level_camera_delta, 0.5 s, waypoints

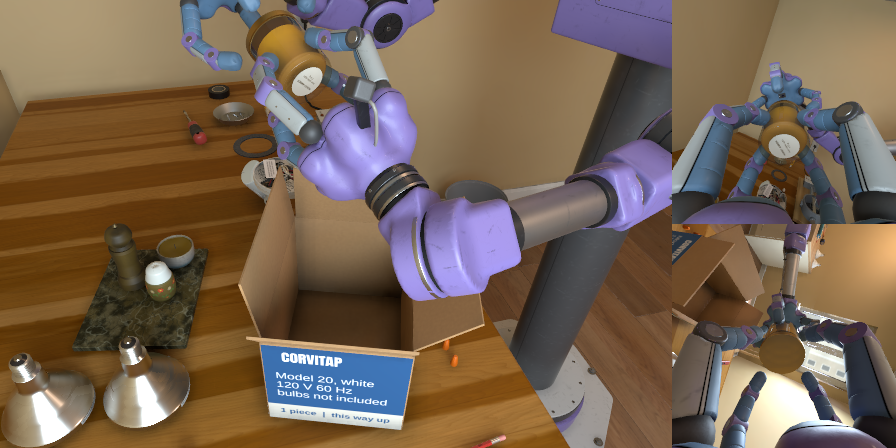R -81 209 619, 55 34 -76, -27 -79 -55, 87, tips 0 -53 179, 54 0 179, 0 53 179, -54 0 179. L -40 236 559, -53 -31 79, 50 -86 0, 61, tips 0 39 177, 39 -1 177, 0 -42 177, -42 0 177. Camera 678, 1 64 77, 100 -1 0

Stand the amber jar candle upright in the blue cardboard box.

R515510478521500482499t500500500i500500500m500500500r500500500 L500499500500500500485t500465481i453500470m500549470r549501470
